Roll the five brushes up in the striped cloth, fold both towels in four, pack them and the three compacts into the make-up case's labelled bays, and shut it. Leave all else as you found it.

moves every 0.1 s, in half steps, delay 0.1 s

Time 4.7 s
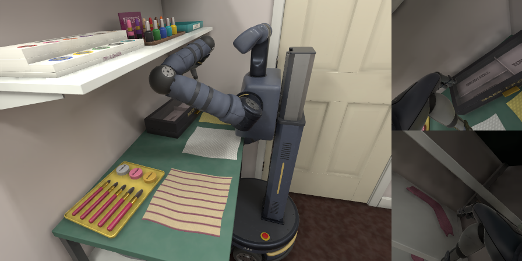C530 R518729560455588516417452530096t515488623i521606624m504606625r487607622l472604602e626656539 L485580499500600500594500466096t515512623i521394624m504394625r487393622l472396602e470547421

hold
B497500500
B488500500
B477500500
B465500501
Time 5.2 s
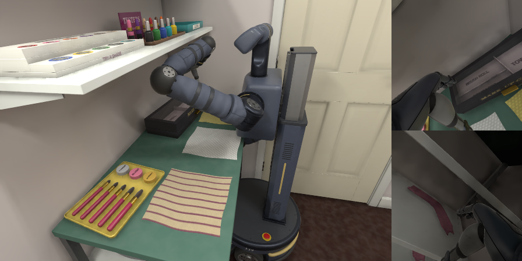C530 R520729559455588516417452530096t515488623i521606624m504606625r487607622l472604602e628656539 L488580498501600500594499466096t515512623i521394624m504394625r487393622l472396602e472547421

B455500501
B447500501
B441500501
B436500501
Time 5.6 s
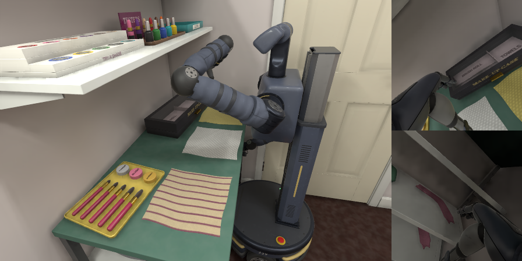C530 R539729552455588516417452530096t515488623i521606624m504606625r487607622l472604602e645656533 L507580491500600500594500467096t515512623i521394624m504394625r487393622l472396602e489547414

B433500501
B432500501
B434500502
B439500502
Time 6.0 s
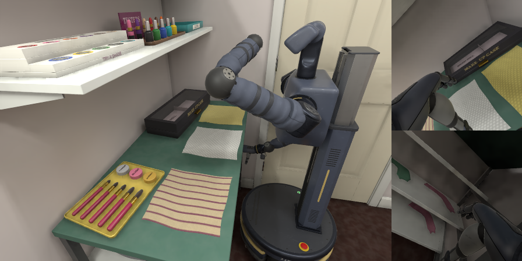C530 R569729541455588516417452529096t515488623i521606624m504606625r487607622l472604602e678656521 L537580480500600500594500467096t515512623i521394624m504394625r487393622l472396602e522547402

B445500501
B453500501
B463500501
B473500500
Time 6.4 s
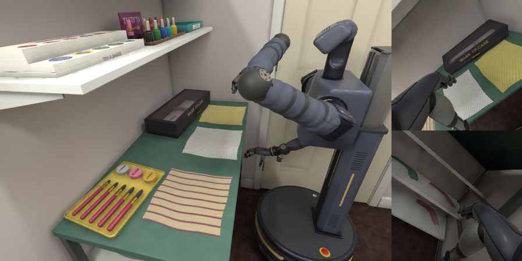C530 R587729535455588516417452529096t515488623i521606624m504606625r487607622l472604602e694656516 L555579473500600500594500467096t515512623i521394624m504394625r487393622l472396602e538547396

B485500500
hold
hold
hold
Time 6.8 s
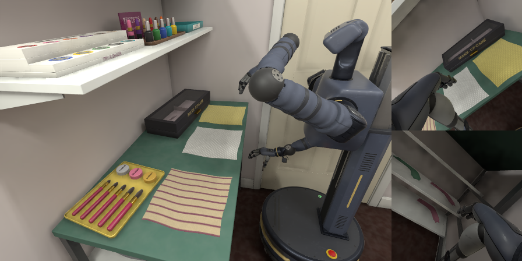C530 R591729533455588516417452529096t515488623i521606624m504606625r487607622l472604602e701656513 L560580472500600500595500467096t515512623i521394624m504394625r487393622l472396602e545547394

hold
hold
hold
hold
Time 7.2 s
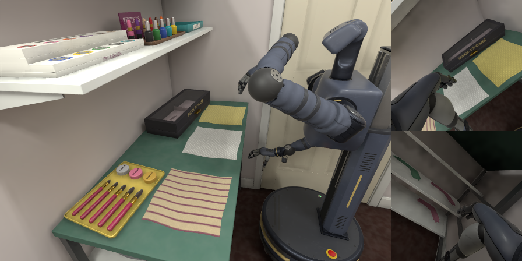C530 R591729533455588516417452529096t515488623i521606624m504606625r487607622l472604602e701656513 L560580472500600500594500467096t515512623i521394624m504394625r487393622l472396602e545547394

R500498500 L500498500
R500492500e500492500 L500492500e500492500
R500482500e499482501 L500482500e500482500
R500474500e500472503 L500472500e500472500
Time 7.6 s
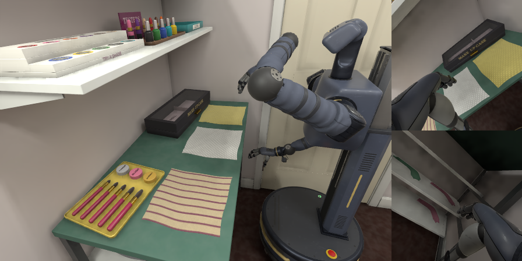C530 R591728533455588516417452529096t515488623i521606624m504606625r487607622l472604602e701655513 L560578472500600500594500467096t515512623i521394624m504394625r487393622l472396602e545547394

R500464500e499464501 L500464500e500464500
R500456500e500458497 L500456500e500458500
R500448500e503454489 L501450499e501454501
R500448500e503456486 L501448499e503454500
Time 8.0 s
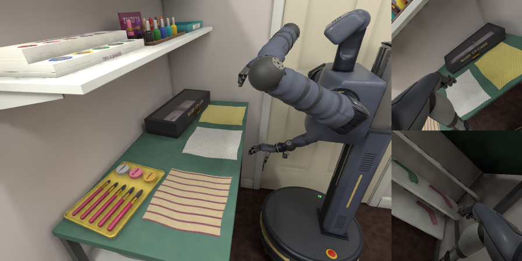C530 R591719533455588516417452529096t515488623i521606624m504606625r487607622l472604602e701648513 L560570472500600500595500467096t515512623i521394624m504394625r487393622l472396602e545539394

R500452500e501458493 L500454500e501456501
R500458500e500458500 L500458500e500458500
R500460500e500458503 L500458500e500458500
R500458500e500458500 L500456500e500458500
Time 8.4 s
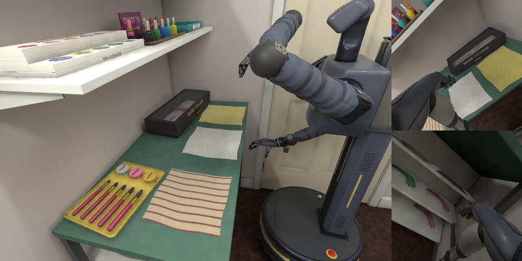C530 R591708533455588516417452529096t515488623i521606624m504606625r487607622l472604602e701636511 L560559472500600500594500467096t515512623i521394624m504394625r487393622l472396602e545528394

R500458500e500458503 L500460500e500458500
R500458500e500458500 L500460500e500458500
R500460500e499458501 L500460500e500458500
R500458500e500458500 L500456500e500458500
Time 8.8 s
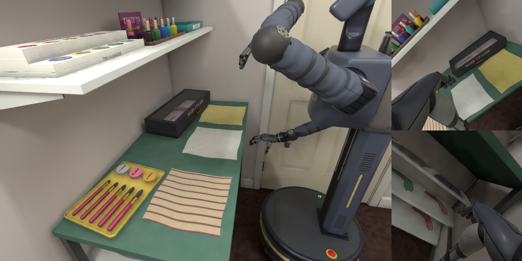C530 R591699533455588516417452529096t515488623i521606624m504606625r487607622l472604602e701627511 L560550472500600500594500467096t515512623i521394624m504394625r487393622l472396602e545519394

R500458500e500458503 L500458500e500458500
R500456500e500458500 L500458500e500458500
R500456500e500458497 L500456500e500456500
R500460500e500458503 L500458500e500458500
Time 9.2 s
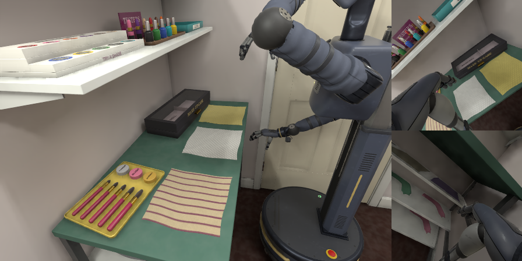C530 R591690533455588516417452529096t515488623i521606624m504606625r487607622l472604602e701618511 L560541472500600500594500467096t515512623i521394624m504394625r487393622l472396602e546509394

R501460499e500458503 L500460500e500458500
R500458500e500458503 L500460500e500458500
R500456500e500458497 L500456500e500458500
R500458500e499458501 L500458500e500460500
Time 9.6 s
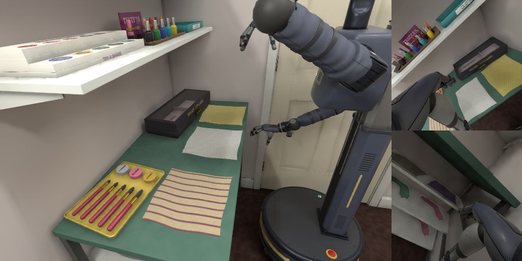C530 R591682533455588516417452529096t515488623i521606624m504606625r487607622l472604602e701611511 L560533472500600500594500467096t515512623i521394624m504394625r487393622l472396602e546503394

R500458500e500458500 L500458500e500458500
R500458500e500458500 L500458500e500458500
R500458500e500458500 L500458500e500458500
R500462500e499458504 L500460500e500460500
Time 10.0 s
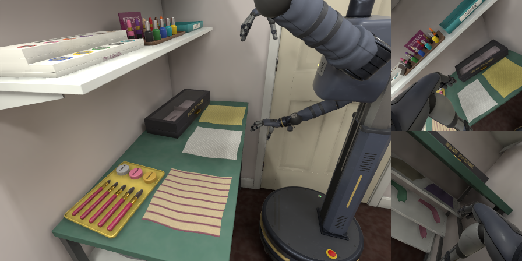C530 R591672533455588516417452529096t515488623i521606624m504606625r487607622l472604602e701600511 L560523472500600500594500467096t515512623i521394624m504394625r487393622l472396602e545492394

R500466500e496460513 L501466499e497462500
R500474500e497466517 L500476500e497468500
R500484500e497480511 L500486500e500480500
Re499494501
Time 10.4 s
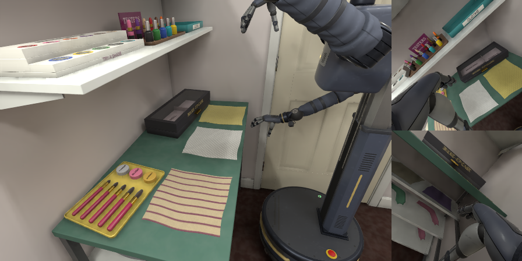C530 R591667533455588516417452529096t515488623i521606624m504606625r487607622l472604602e701594513 L560518472500600500594500467096t515512623i521394624m504394625r487393622l472396602e545486394

L500498500
hold
hold
R500498500 L500496500
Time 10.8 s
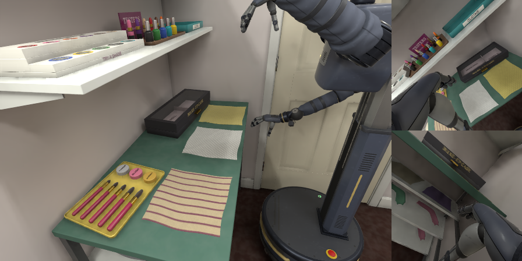C530 R591666533455588516417452529096t515488623i521606624m504606625r487607622l472604602e701593514 L560517472500600500594500467096t515512623i521394624m504394625r487393622l472396602e545485394

R500488500e500488500 L500486500e500488500
R500470500e500470500 L500470500e500470500
R500454500e501458496 L501456499e500456500
R500446500e503454486 L503448500e501452501
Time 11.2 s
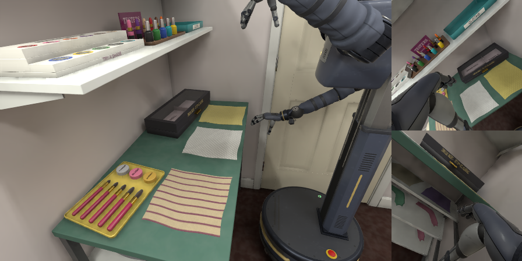C530 R591661533455588516417452529096t515488623i521606624m504606625r487607622l472604602e701588513 L560511472500600500594500467096t515512623i521394624m504394625r487393622l472396602e545479394

R500448500e501456487 L500448500e501454501
R500454500e501456496 L500452500e500456500
R500458500e500458500 L500456500e500458500
R500464500e499460510 L500464500e500460500
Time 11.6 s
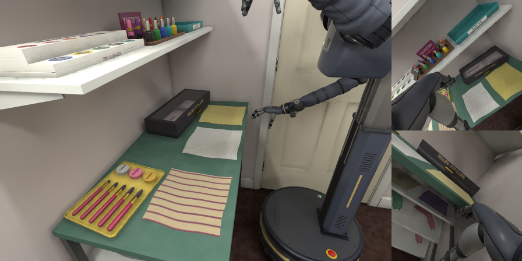C530 R591651533455588516417452529096t515488623i521606624m504606625r487607622l472604602e701581511 L560502471500600500594500467096t515512623i521394624m504394625r487393622l472396602e545472394

R500478500e496468518 L500480500e497470500
hold
hold
hold
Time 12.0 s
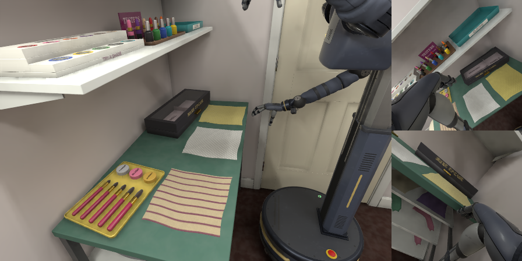C530 R591648533455588516417452529096t515488623i521606624m504606625r487607622l472604602e700575514 L560499472500600500594500467096t515512623i521394624m504394625r487393622l472396602e545466394

hold
hold
Re500500486
Re497502469
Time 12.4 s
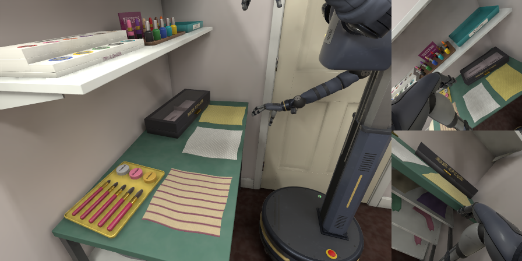C530 R591648533455588516417452529096t515488623i521606624m504606625r487607622l472604602e700575514 L560499471500600500594500467096t515512623i521394624m504394625r487393622l472396602e545466394

Re497502463
Re496502467
Re496502473
Re496502479
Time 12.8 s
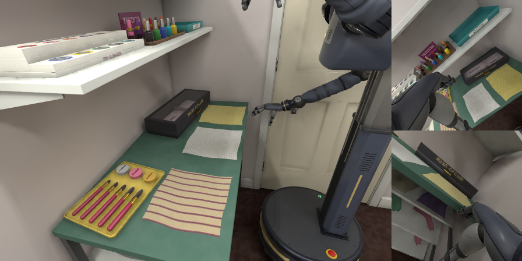C530 R591648533455588516417452529096t515488623i521606624m504606625r487607622l472604602e700575507 L560499471500600500594500467096t515512623i521394624m504394625r487393622l472396602e545466394

hold
Re496500484
hold
Re496500484
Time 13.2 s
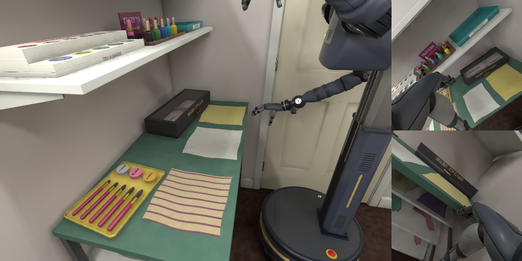C530 R591648533455588516417452529096t515488623i521606624m504606625r487607622l472604602e699575503 L560498472500600500594500467096t515512623i521394624m504394625r487393622l472396602e545466394

hold
Re497500489
hold
Re496500487
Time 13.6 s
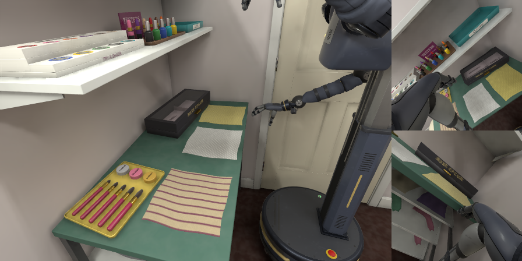C530 R591648533455588516417452529096t515488623i521606624m504606625r487607622l472604602e698575501 L560499472500600500594500467096t515512623i521394624m504394625r487393622l472396602e545466394

R504498499 L494510500e501500493
R508492497 L486528500500502500500e504500484
R511486494500498497500 L476550499e497514480
R514480494499498496500 L469568497500504500500e487532479
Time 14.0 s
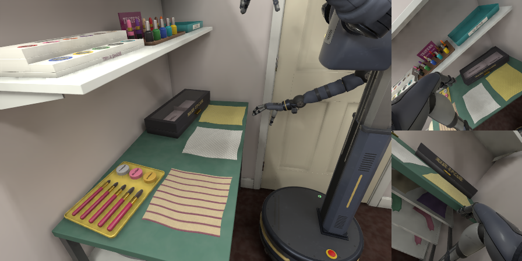C530 R593646532455588515417453529096t515488623i521606624m504606625r487607622l472604602e700574499 L557504472500600500594500466096t515512623i521394624m504394625r487393622l472396602e545467391

R514478494497498494500 L465578496500504500500
R511476494497498494500 L465580493500504500500
R508474494499496493500 L467580490500504500500
R508472494499496493500 L470578487501504501500
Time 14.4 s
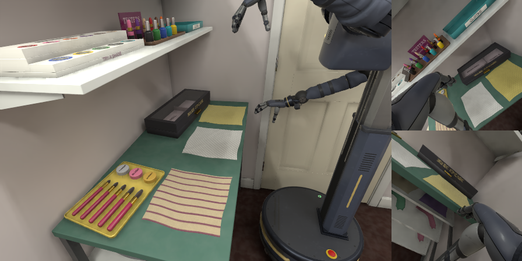C530 R595642531458590513415456528096t515488623i521606624m504606625r487607622l472604602e703572500 L551519471500600500593500464096t515512623i521394624m504394625r487393622l472396602e542475388

R507470496499498493500 L474578486
R504470496499498493500e516490513 L477578483500502500500
R500468497497498492500e513492521 L479578479500504500500
R496466499497498492500e510494521 L480576477
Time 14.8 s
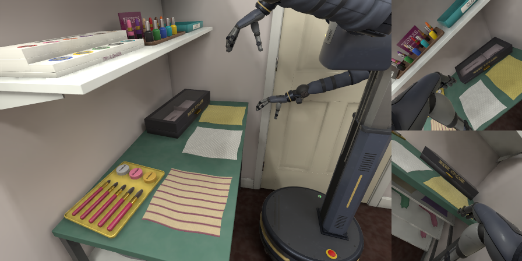C530 R597636530464592512412462527096t515488623i521606624m504606625r487607622l472604602e707569501 L545536467500600500592500462096t515512623i521394624m504394625r487393622l472396602e539486383

R496462499496496490500e507496521 L481576473500502500500
R494460497496496487500e503500523 L483576469500502500500
R490458499496496487500e500502531 L481576468500502500500
R486456497496498487500e495506537 L481576465501504501500
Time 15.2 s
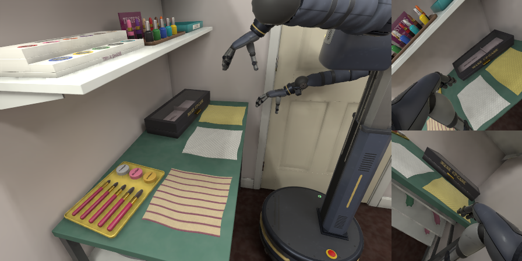C530 R596628530471595508408470526096t515488623i521606624m504606625r487607622l472604602e708568506 L541552462500600500592500460096t515512623i521394624m504394625r487393622l472396602e540497375

R484456499497496486500e489510537 L481576462
R484456499497496486500e482516533 L483576460
R483458497496496487500 L484574462500500500500
R482458499497496489500 L486572460
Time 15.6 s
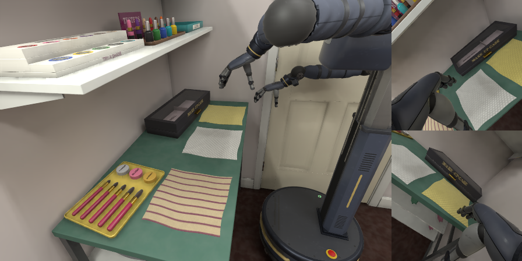C530 R593619529481598505405480524096t515488623i521606624m504606625r487607622l472604602e706571513 L537569453500600500591500458096t515512623i521394624m504394625r487393622l472396602e544506365

R475458500497496489500 L491570458
R469460500497496486500 L497572455
R463462500497494486500 L503570452
R456462502499494487500 L507570450
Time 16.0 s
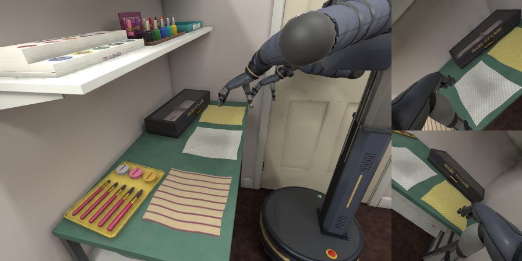C530 R588610529490599502403490522096t515488623i521606624m504606625r487607622l472604602e697576520 L536584444500600500591500458096t515512623i521394624m504394625r487393622l472396602e550514356

R456464502497496489500 L510564453
R458466503497496489500 L511556458
R466474503497496492500 L510544465
R473482502500496494500 L508532475
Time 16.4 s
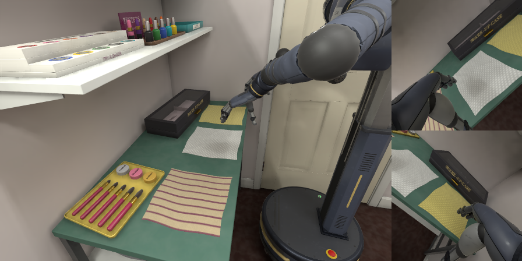C530 R578602530499600500402499518096t515488623i521606624m504606625r487607622l472604602e677584528 L538598434500600500591500458096t515512623i521394624m504394625r487393622l472396602e558520348

R484490501500498497500 L507518484
hold
hold
L500500500
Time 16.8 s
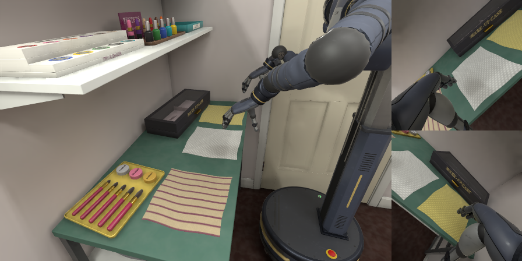C530 R576601530500600500401500517096t515488623i521606624m504606625r487607622l472604602e673585529 L539601432500600500591500458096t515512623i521394624m504394625r487393622l472396602e560520346

R500500500
B500500501
B500500507
B500500518
B500500531
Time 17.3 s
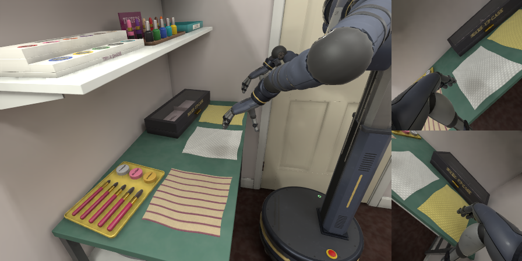C530 R575601529500600500401500516096t515488623i521606624m504606625r487607622l472604602e673585529 L539601430500600500591500459096t515512623i521394624m504394625r487393622l472396602e560520346

R500498497 B500500542
L500500497 B500500552
B500500560
R499500499 B500500568
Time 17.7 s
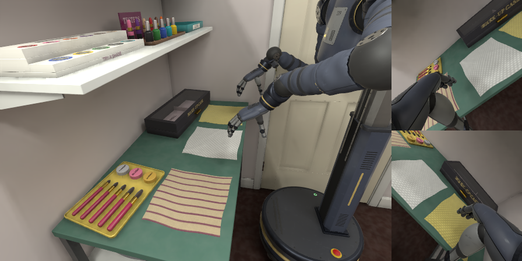C530 R566601518500600500400500503096t515488623i521606624m504606625r487607622l472604602e664585531 L543601415500600500596500472096t515512623i521394624m504394625r487393622l472396602e573520336

L501498499 B500500574
B500500578
B500500579
B500500579
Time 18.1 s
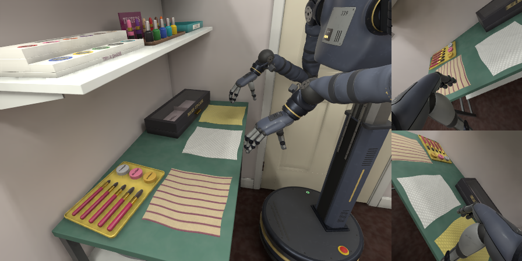C530 R553601497500600500402500481096t515488623i521606624m504606625r487607622l472604602e646585531 L554601392500600500600500493096t515512623i521394624m504394625r487393622l472396602e600520322

B500500577
B500500574
B500500568
B500500561
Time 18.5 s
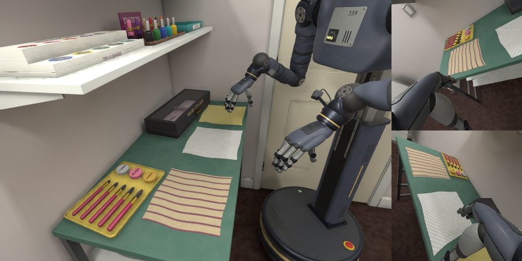C530 R546601474500600500409500459096t515488623i521606624m504606625r487607622l472604602e629585528 L570601372500600500599500516096t515512623i521394624m504394625r487393622l472396602e631520314

B500500552
L499500501 B500500542
B500500530
R500500503 B500500519
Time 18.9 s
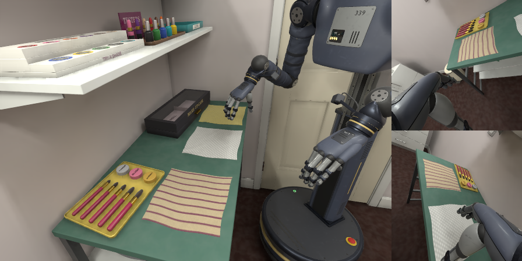C530 R544601459500600500416500446096t515488623i521606624m504606625r487607622l472604602e617585523 L582601361500600500595500530096t515512623i521394624m504394625r487393622l472396602e654520312

L499500501
R500500503 L497500503 B508500501
B520500499
B533500499
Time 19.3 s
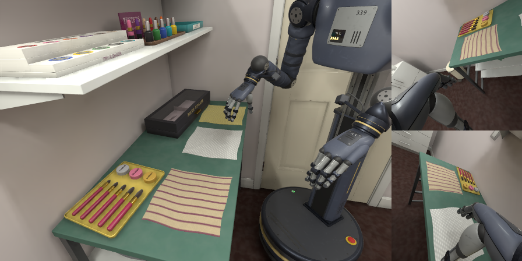C530 R542600456499600500417499444096t515488623i521606624m504606625r487607622l472604602e611585521 L582600359499600500595501532096t515512623i521394624m504394625r487393622l472396602e655520311

B543500500
L493504496 B553500500
B560500500
B564500500
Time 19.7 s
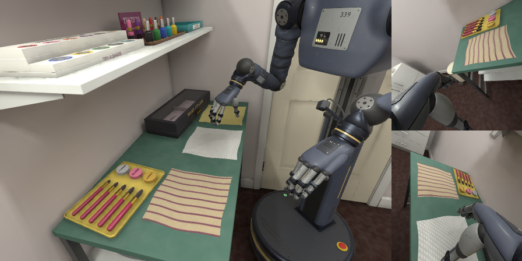C530 R521601446500600500417500444096t515488623i521606624m504606625r487607622l472604602e592585512 L561601349500600500595500532096t515512623i521394624m504394625r487393622l472396602e635520302

B565500500
B563500500
B558500500
B550500500
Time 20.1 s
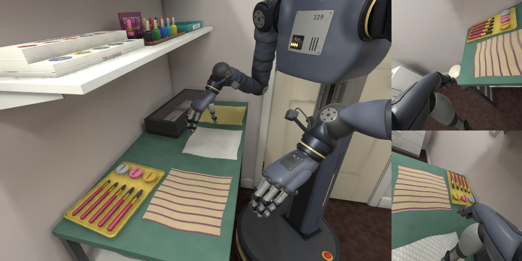C530 R496601435500600500417500444096t515488623i521606624m504606625r487607622l472604602e568585501 L536601338500600500595500532096t515512623i521394624m504394625r487393622l472396602e611520291

B540500500
B529500500
B516500500
hold
